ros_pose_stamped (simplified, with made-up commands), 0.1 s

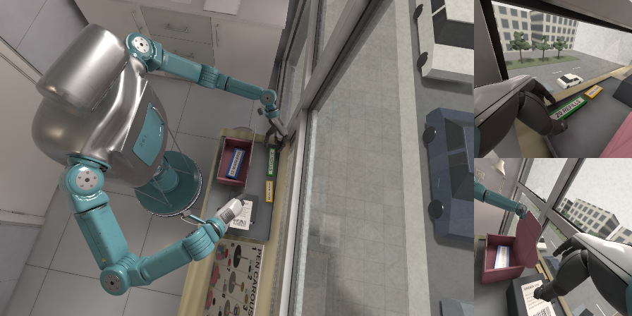R 497 -197 225, 3 36 -93, 70 66 27, 52, tips 15 1 124, 15 92 125, 6 43 74. L 623 114 51, -18 -70 -69, -97 25 0, 28, tips 15 -17 124, 15 -76 125, 6 -43 74. Base. Camera 513 -334 1082, -4 33 -94, 98 18 3
right_pose: {position: {x: 0.4967, y: -0.1974, z: 0.2253}, orientation: {x: -0.373, y: -0.910, z: -0.173, w: 0.054}}
right_gripper: {position: 0.0524}
right_thumb: {thumb_x: 0.0148, thumb_y: 0.0006, thumb_z: 0.1243}
right_index: {index_x: 0.0149, index_y: 0.0923, index_z: 0.1253}
right_middle: {middle_x: 0.0063, middle_y: 0.0435, middle_z: 0.0739}
left_pose: {position: {x: 0.6233, y: 0.1143, z: 0.0509}, orientation: {x: 0.563, y: -0.727, z: 0.240, w: 0.310}}
left_gripper: {position: 0.0276}
left_thumb: {thumb_x: 0.0154, thumb_y: -0.0172, thumb_z: 0.1242}
left_index: {index_x: 0.0154, index_y: -0.0762, index_z: 0.1252}
left_middle: {middle_x: 0.0062, middle_y: -0.0434, middle_z: 0.0744}
base: {forward: 0.0000, left: 0.0000, turn_left: 0.000}

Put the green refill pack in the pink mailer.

right_pose: {position: {x: 0.5054, y: -0.2095, z: 0.2273}, orientation: {x: -0.354, y: -0.917, z: -0.178, w: 0.045}}
right_gripper: {position: 0.0525}
right_thumb: {thumb_x: 0.0149, thumb_y: 0.0004, thumb_z: 0.1243}
right_index: {index_x: 0.0149, index_y: 0.0918, index_z: 0.1252}
right_middle: {middle_x: 0.0063, middle_y: 0.0436, middle_z: 0.0737}
left_pose: {position: {x: 0.6232, y: 0.1145, z: 0.0510}, orientation: {x: 0.564, y: -0.728, z: 0.240, w: 0.309}}
left_thumb: {thumb_x: 0.0155, thumb_y: -0.0167, thumb_z: 0.1243}
left_index: {index_x: 0.0154, index_y: -0.0764, index_z: 0.1256}
left_middle: {middle_x: 0.0062, middle_y: -0.0435, middle_z: 0.0751}
base: {forward: 0.0000, left: -0.0002, turn_left: 0.000}
